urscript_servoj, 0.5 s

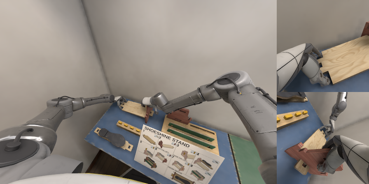R joints 83 28 -122 92 12 -23 60, 625 36 139, 36 -15 -92, 18 98 -9, 42, tips 14 21 134, 24 79 136, 6 80 135, -11 80 131. L joints 41 47 -69 68 102 -18 0, 677 284 19, -10 -46 -88, -98 21 0, 53, tips 11 -3 134, 17 -98 136, 7 -47 80, -11 -44 71. Torso joints 923. Base. Camera 137 19 804, 69 14 -71, 20 -98 0
servoj([1.4451, 0.4839, -2.1250, 1.6089, 0.2081, -0.3939, 1.0424]) # right
rq_move(151) # right
set_thumb([0.014, 0.021, 0.134]) # right
set_index([0.024, 0.079, 0.136]) # right
set_middle([0.006, 0.080, 0.135]) # right
set_ring([-0.011, 0.080, 0.131]) # right
servoj([0.7195, 0.8232, -1.2127, 1.1847, 1.7795, -0.3081, -0.0031]) # left
rq_move(125) # left
set_thumb([0.011, -0.003, 0.134]) # left
set_index([0.017, -0.098, 0.136]) # left
set_middle([0.007, -0.047, 0.080]) # left
set_ring([-0.011, -0.044, 0.071]) # left
set_torso([0.923])
set_base([0.000, 0.000, 0.0000])

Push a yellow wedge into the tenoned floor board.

servoj([1.5163, 0.5028, -2.1319, 1.6911, 0.2487, -0.4234, 1.0518]) # right
set_thumb([0.013, 0.022, 0.134]) # right
set_index([0.024, 0.079, 0.135]) # right
set_middle([0.006, 0.079, 0.135]) # right
servoj([0.7432, 0.8874, -1.2382, 1.2615, 1.7629, -0.3095, 0.0476]) # left
rq_move(143) # left
set_thumb([0.012, -0.010, 0.134]) # left
set_index([0.016, -0.092, 0.136]) # left
set_base([0.000, 0.000, 0.0001])
